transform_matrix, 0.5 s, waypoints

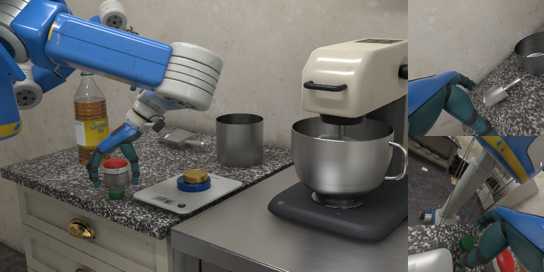R 312 -186 44, 0 0 -100, -71 71 0, 71, tips 15 4 125, 21 90 126, 4 89 125. L 615 3 207, 0 0 -100, -100 0 0, 96, tips 15 12 123, 21 -106 124, 4 -106 125. Camera -417 -1071 466, 74 62 -27, 64 -77 -2
right matrix: -0.706 -0.708 -0.005 0.312 -0.708 0.706 0.001 -0.186 0.003 0.004 -1.000 0.044; gripper: 0.071; thumb: 0.015 0.004 0.125; index: 0.021 0.090 0.126; middle: 0.004 0.089 0.125
left matrix: 0.001 -1.000 -0.003 0.615 -1.000 -0.001 0.003 0.003 -0.003 0.003 -1.000 0.207; gripper: 0.096; thumb: 0.015 0.012 0.123; index: 0.021 -0.106 0.124; middle: 0.004 -0.106 0.125

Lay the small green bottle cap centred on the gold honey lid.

right matrix: -0.707 -0.707 -0.004 0.312 -0.707 0.707 0.001 -0.185 0.002 0.003 -1.000 0.022; gripper: 0.063; thumb: 0.015 0.009 0.125; index: 0.021 0.084 0.126; middle: 0.004 0.084 0.125
left matrix: 0.001 -1.000 -0.002 0.615 -1.000 -0.001 0.001 0.003 -0.001 0.002 -1.000 0.207
